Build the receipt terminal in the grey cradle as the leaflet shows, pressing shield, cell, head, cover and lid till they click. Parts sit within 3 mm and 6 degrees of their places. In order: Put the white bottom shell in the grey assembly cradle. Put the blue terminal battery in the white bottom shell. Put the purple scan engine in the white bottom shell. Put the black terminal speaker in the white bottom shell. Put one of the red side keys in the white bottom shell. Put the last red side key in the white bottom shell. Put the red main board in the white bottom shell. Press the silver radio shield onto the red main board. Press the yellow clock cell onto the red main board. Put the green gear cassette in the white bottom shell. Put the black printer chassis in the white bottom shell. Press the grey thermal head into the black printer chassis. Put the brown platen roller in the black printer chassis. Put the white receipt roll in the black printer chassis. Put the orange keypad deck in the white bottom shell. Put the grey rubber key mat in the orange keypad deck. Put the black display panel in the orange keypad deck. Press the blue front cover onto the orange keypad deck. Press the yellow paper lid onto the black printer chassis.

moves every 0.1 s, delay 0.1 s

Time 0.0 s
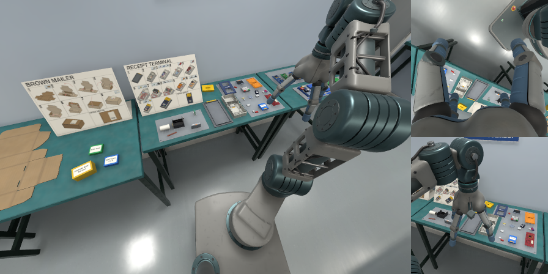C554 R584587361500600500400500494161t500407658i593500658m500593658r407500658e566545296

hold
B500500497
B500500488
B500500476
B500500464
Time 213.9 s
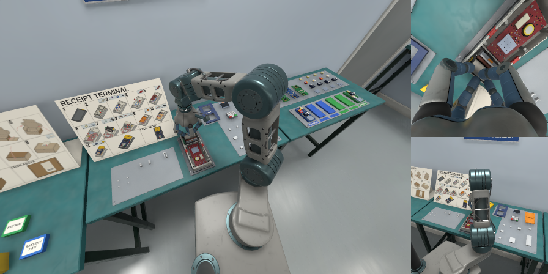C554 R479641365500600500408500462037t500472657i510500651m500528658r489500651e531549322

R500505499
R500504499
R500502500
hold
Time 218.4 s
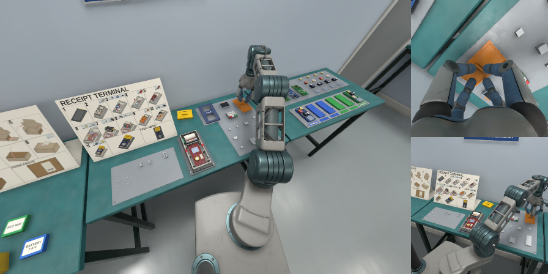C554 R560643433500600500410500456029t500476658i523500658m500524658r476500658e557576361

R498517498
R498518498
R499514499
R500507500
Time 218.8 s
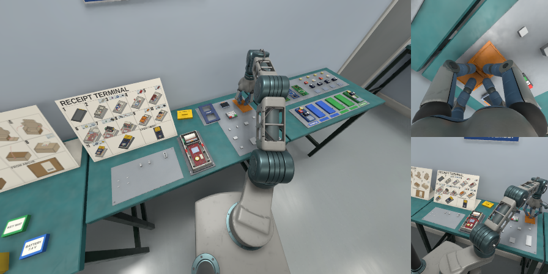C554 R560647433500600500410500456029t500476658i523500658m500524658r476500658e557576361

hold
hold
R500501500t500506500i494500500m500494500r506500500
hold
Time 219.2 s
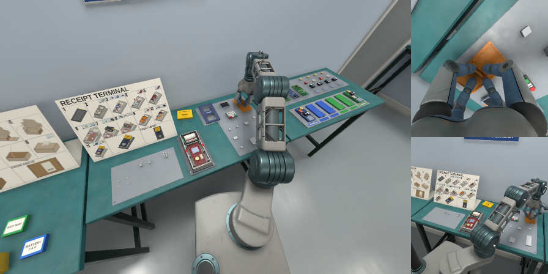C554 R560650433500600500410500456029t500476658i523500658m500524658r476500658e557576361

Rt500507500i494500500m500494500r506500500
Rt500506499i495500500m500493499r505500500
Rt500504498i495500498m500495498r504500498
Rt500506496i494500496m500491495r506500496
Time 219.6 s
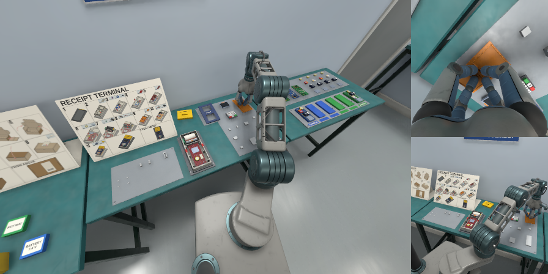C554 R560649433500600500410500456020t500481659i516500658m500520659r484500658e557576361

hold
Rt500506497
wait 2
R500493500
R499484499
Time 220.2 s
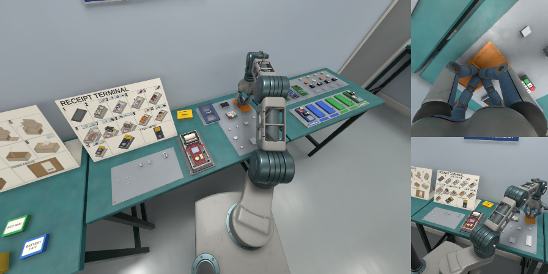C554 R560650433500600500410500456020t500481658i511500654m500520658r489500654e557576361

R494475493
R488473485
R480481473e497473475
R473491463499501499500e496471466
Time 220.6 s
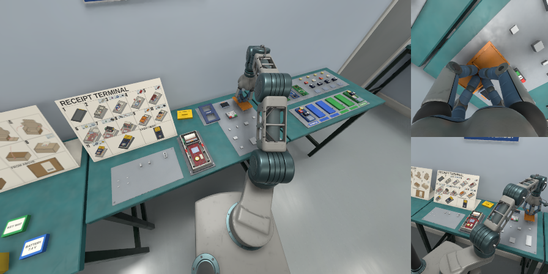C554 R558642431500600500410500456020t500481658i511500654m500520658r489500654e556571357

R469496458e494472465
R468498458500501500500e494474465
R469500458
R469500458499501501500
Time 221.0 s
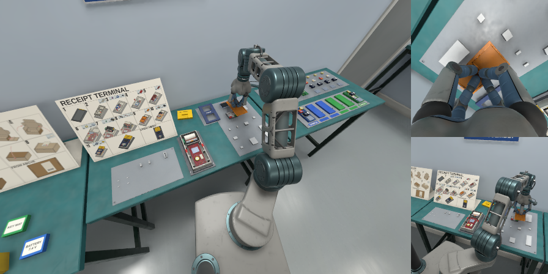C554 R545638413501600501410501457020t500481658i511500654m500520658r489500654e554559342

R468500458
R468500458
R469500457499501500500
R469500458
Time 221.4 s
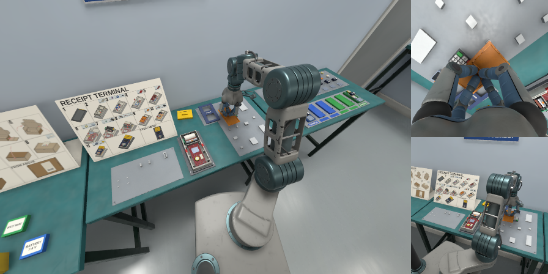C554 R531638395500600501409501458020t500481658i511500654m500520658r489500654e552551329

R468500458
R468499458
R469499458499501500500
R469500459
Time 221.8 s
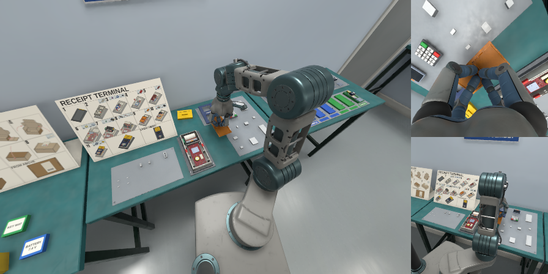C554 R518638377501600501409501459020t500481658i511500654m500520658r489500654e551547318

R469500459499501501500
R469500458
R468500458
R468500459499501500500
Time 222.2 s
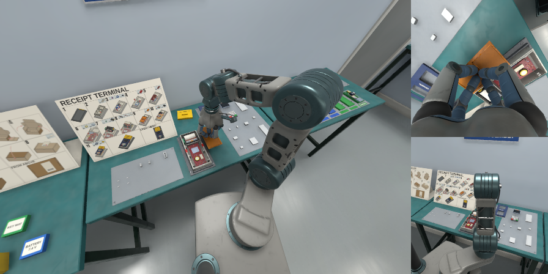C554 R504638359500600500408500460020t500481658i511500654m500520658r489500654e550546310

R471500462
R476502467
R484505478
R491507488
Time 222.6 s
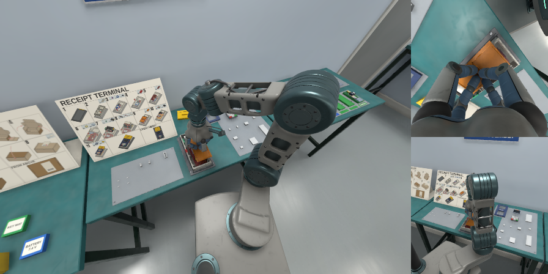C554 R493639344500600500408500461020t500481658i511500654m500520658r489500654e549545308

R496505495
R499502498500500500500
R500500500
hold
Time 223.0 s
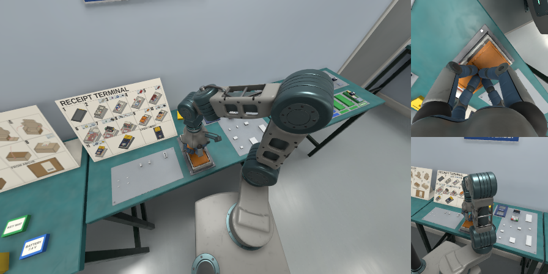C554 R490641339500600500408500461020t500481658i511500654m500520658r489500654e547545308

hold
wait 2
R500501501499500500500
R500502502497500499500
R501503502497500499500
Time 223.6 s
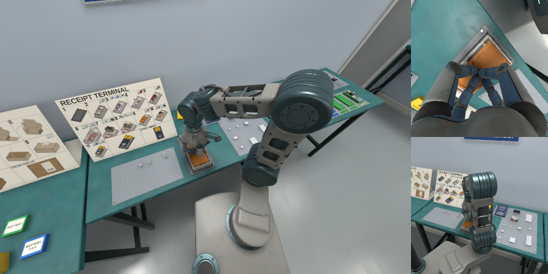C554 R490641339500600499408500461020t500481658i511500654m500520658r489500654e547545308

R500503501498500499500
R500503500
R500503499
R501504499
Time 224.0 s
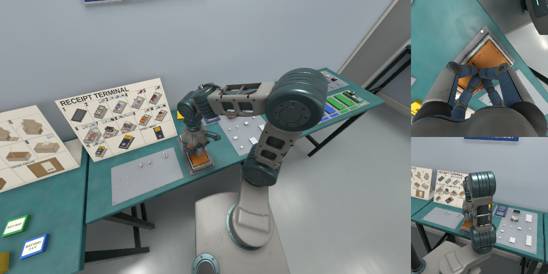C554 R490642339502600496408500461020t500481658i511500654m500520658r489500654e545545310

R501504499
R500503500
R500500500
hold
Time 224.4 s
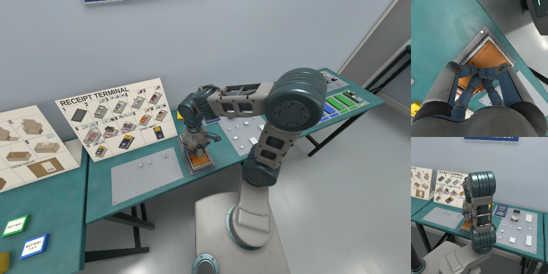C554 R490644339502600496408500461020t500481658i511500654m500520658r489500654e544545310

hold
hold
hold
hold
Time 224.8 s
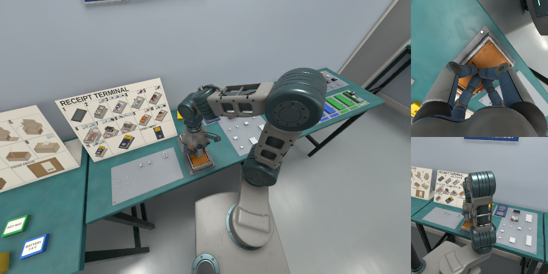C554 R490644339502600496408500461020t500481658i511500654m500520658r489500654e545545310

R500501500
hold
R500501500
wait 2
Rt500505498i501500501m500493497r499500501
Rt500501499i506500502m500497498r494500502
Rt500496499i511500503m500502499r489500503
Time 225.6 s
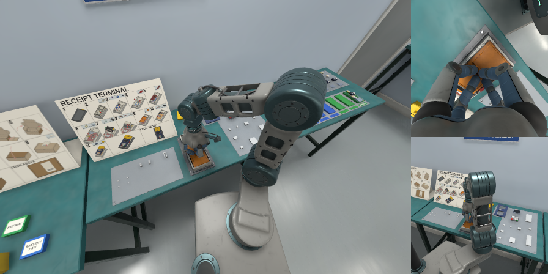C554 R490644339502600496408500461020t500481658i511500654m500520658r489500654e544545310

Rt500495500i511500503m500504500r489500503
Rt500495500
hold
Rt500499500i502500500
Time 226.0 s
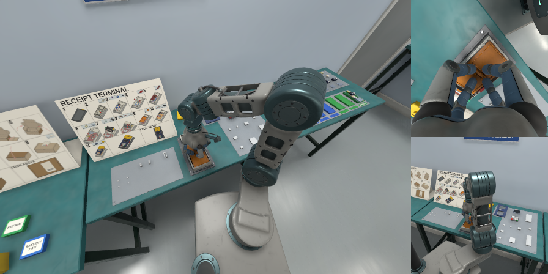C554 R490644339502600496408500461026t500477657i521500657m500522657r479500657e544545310

Rr499500500
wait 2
R502493502
R505487507m500501500r499500500
R512488518
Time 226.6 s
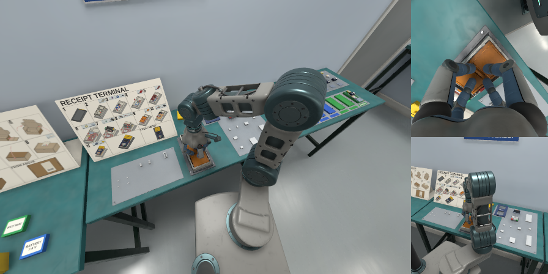C554 R490643339502600496408500461030t500475657i524500657m500524658r476500658e545545309

R521493529t500499500i501500500m500501500r499500500
R527497537
R529500540501499500500i502500500m500501500r499500500
R529501541i501500500
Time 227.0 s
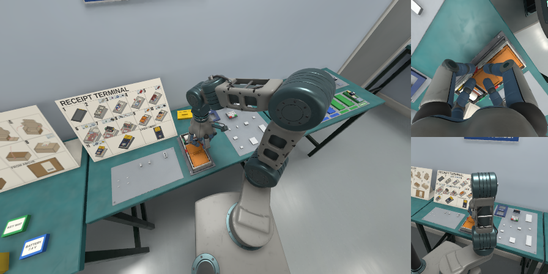C554 R497639348502600496408500461031t500475657i524500657m500525658r475500658e548546310

R529500542501500501500t500499500i501500500m500501500r499500500
R530500542i501500500m500501500r499500500
R530500541502500500500t500499500m500501500r499500500
R529500541i501500500m500501500
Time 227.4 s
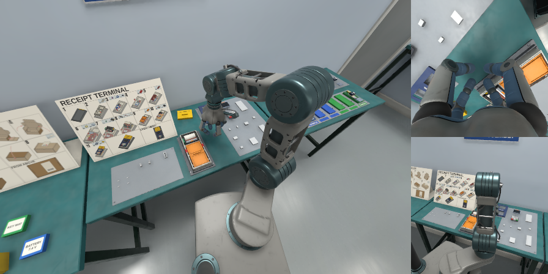C554 R509639366501600496408499461033t500474657i526500658m500526658r474500658e548547316

R529500541t500499500i501500500m500501500r499500500
R530500541501500500500m500501500
R530500541502499500500t500499500i501500500m500501500r498500500
R529500541i501500500m500501500
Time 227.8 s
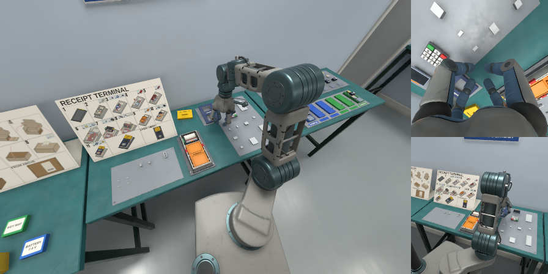C554 R524639386500600497408499460035t500473657i527500658m500527658r473500658e549550325

R528500540t500499500i501500500m500501500
R526501537502500500500i501500500
R523502532
R515505521
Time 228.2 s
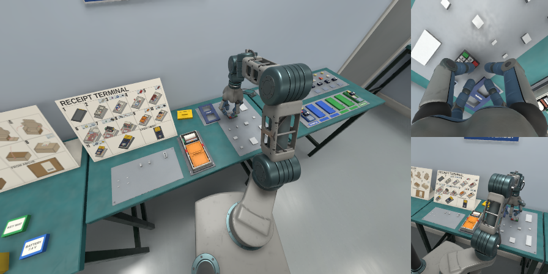C554 R534639401500600498409500459037t500472657i528500658m500528658r472500658e551554336

R507507511
R502505504
R501502502
hold
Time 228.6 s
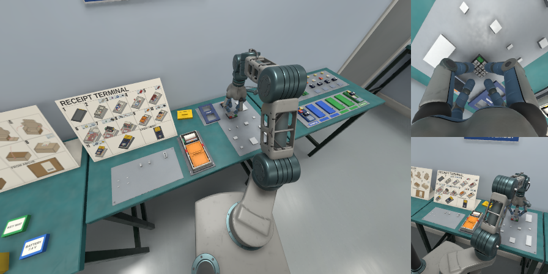C554 R540642409500600500409500459038t500472657i528500658m500528658r472500658e552557341

hold
hold
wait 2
R499505498
R498510498
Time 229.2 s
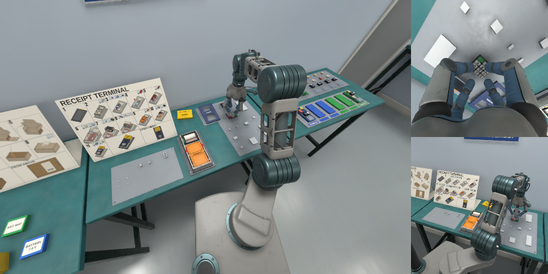C554 R540642410500600500409500459038t500472657i528500658m500528658r472500658e552557341

R498513498
R499513498
R499511499
R500508500
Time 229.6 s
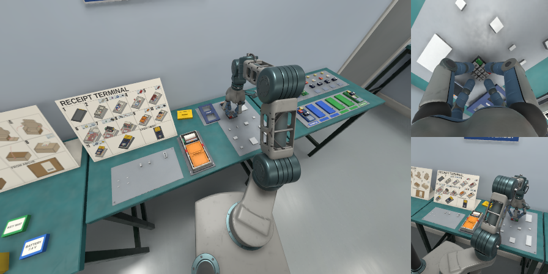C554 R540647409500600500409500459038t500472657i528500658m500528658r472500658e552558342

R500505500
hold
hold
Rt500505500i495500500m500495500r506500500
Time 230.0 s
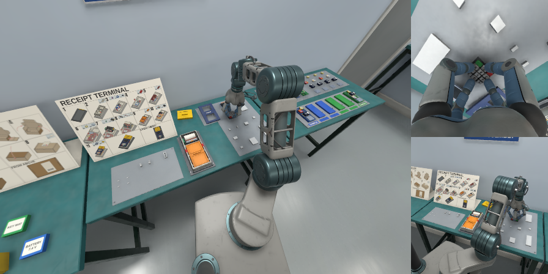C554 R540649409500600500409500459037t500472657i528500658m500528658r472500658e551559342

hold
Rt500505500i495500500m500494500r506500500
Rt500506500i494500500m500493499r505500500
Rt500502499i498500499m500496498r503500499
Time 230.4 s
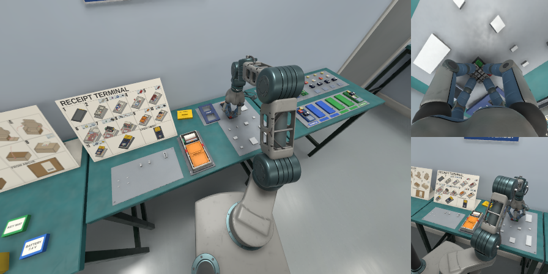C554 R540649409500600500409500459032t500475658i524500658m500526658r476500658e551558342

Rt500505497i494500497m500492496r507500496
Rt500508496i490500495m500487494r511500494
Rt500510496i488500494m500485493r513500493
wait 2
R500493500
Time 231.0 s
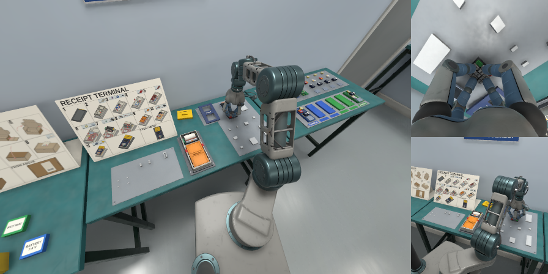C554 R540649409500600500409500459030t500476658i521500657m500524658r478500657e551558342

R499484499
R497475494
R492473487
R484479475
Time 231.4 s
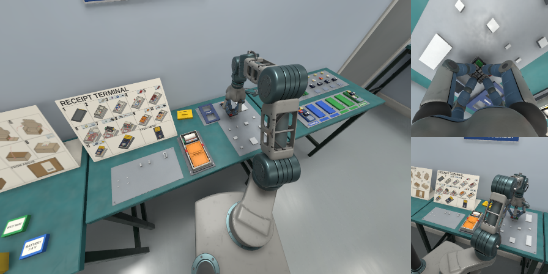C554 R539641407500600500409500459030t500476658i521500657m500524658r478500657e551557340

R478489463
R474495457
R474498456
R473500456499501501500
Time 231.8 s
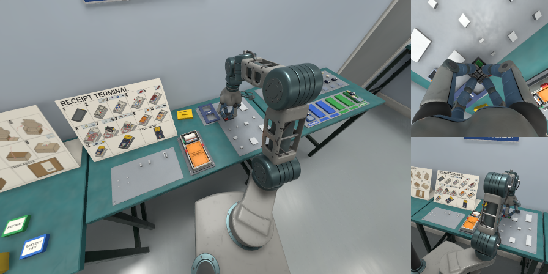C554 R531637394501600501409501459030t500476658i521500657m500524658r478500657e551550328

R473500456
R473500456
R474500456
R474500456
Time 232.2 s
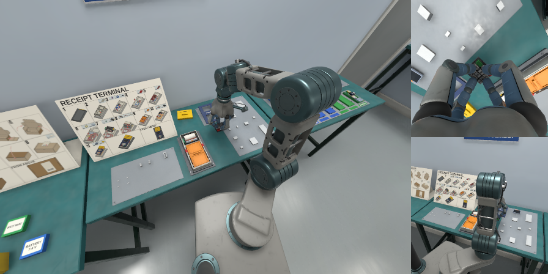C554 R518637372500600501408500460030t500476658i521500657m500524658r478500657e551546315

R473500456
R473500456499501500500
R474500456
R474500456
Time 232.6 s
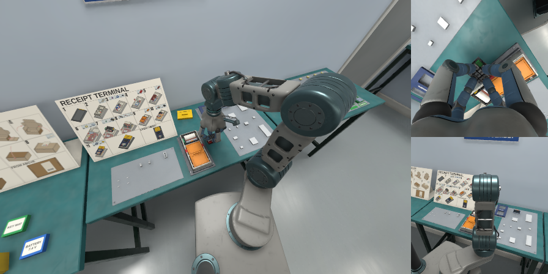C554 R507637354500600501408500461030t500476658i521500657m500524658r478500657e553545306

R474500456
R475500460
R479502466
R486505477
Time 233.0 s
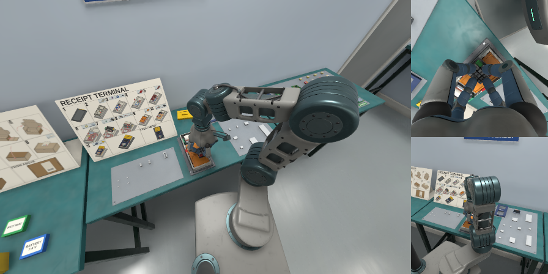C554 R496637336500600501408500461030t500476658i521500657m500524658r478500657e555546303

R492507487
R497505495
hold
hold
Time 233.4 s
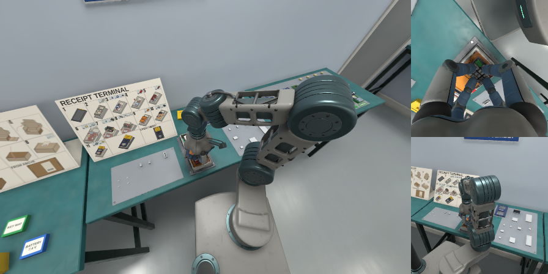C554 R493639331500600500408500461030t500476658i521500657m500524658r478500657e554546304

hold
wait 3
R500501500
R500503500500501500500
R500505500
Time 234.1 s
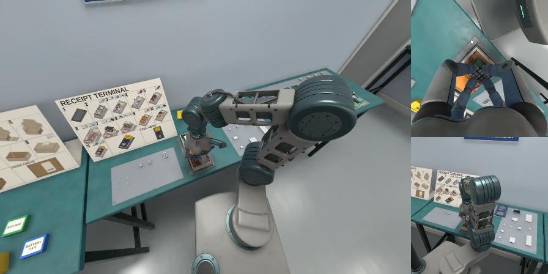C554 R493640331500600500408500461030t500476658i521500657m500524658r478500657e554546304

R500505500
R500505500
R500505500
R500504500
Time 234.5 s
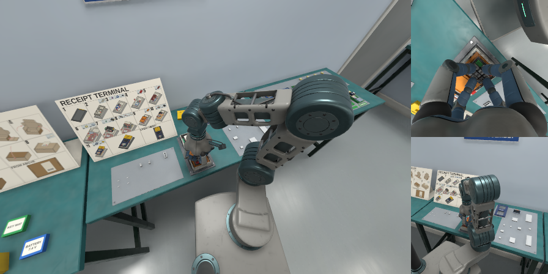C554 R493642331500600500408500462030t500476658i521500657m500524658r478500657e553546304

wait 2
Rt500509496r513500494
Rt500506497i492500496m500490495r508500496
Rt500500499i501500499m500498498r499500499
Rt500496500i507500500m500504500r493500500
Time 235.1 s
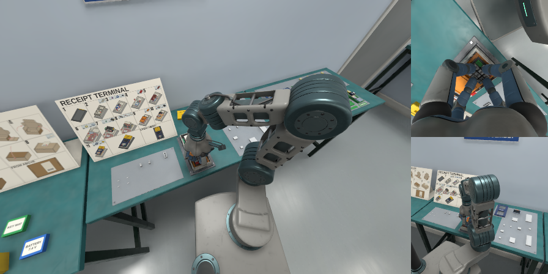C554 R493643331500600500408500462030t500476657i522500657m500524658r478500657e552546305

Rt500495501i508500501m500505501r492500501
Rt500495501m500505501
Rm500504500r497500500
Rt500499500i501500500m500502500r499500500
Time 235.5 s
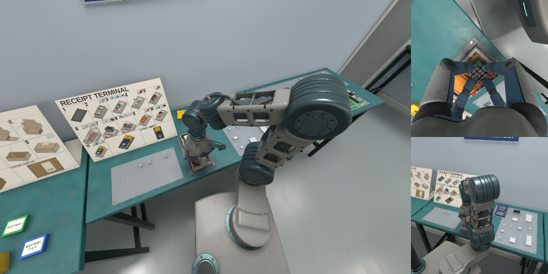C554 R493643331500600500408500462039t500471658i529500657m500528658r471500658e552546305

Rt500501500
hold
Rm500499500
hold
R500498500
R500496500
hold
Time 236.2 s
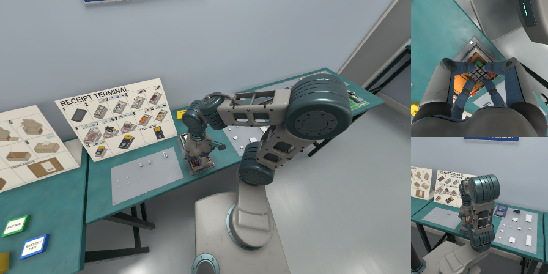C554 R493642331500600500408500462039t500471658i529500657m500529657r471500657e552546304

hold
hold
Rt500497501i505500502m500504501r495500502
Rt500481505i524500505m500519505r476500505
Rt500458505i553500503m500542505r447500502
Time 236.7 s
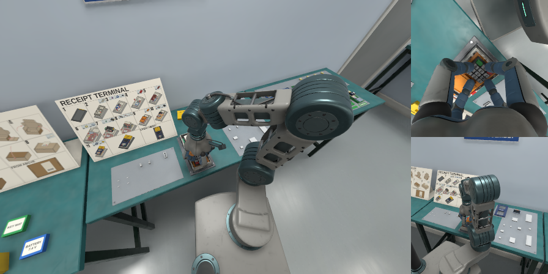C554 R493642331500600500408500462040t500471658i530500658m500529658r470500658e553546304

Rt500451500i578500486m500554500r422500486
Rt500457494i563500482m500546495r437500482
Ri537500483r462500483
Ri515500490r483500489
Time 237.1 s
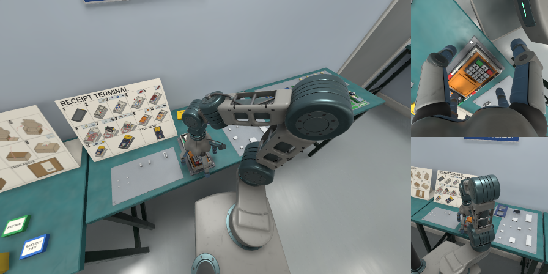C554 R493642331500600500408500462145t500418661i602500653m500581661r397500653e553546304

Ri512500490r488500490
hold
R501498502500501500500t500501500i506500495m500499500
R502494505500502500500m500499500
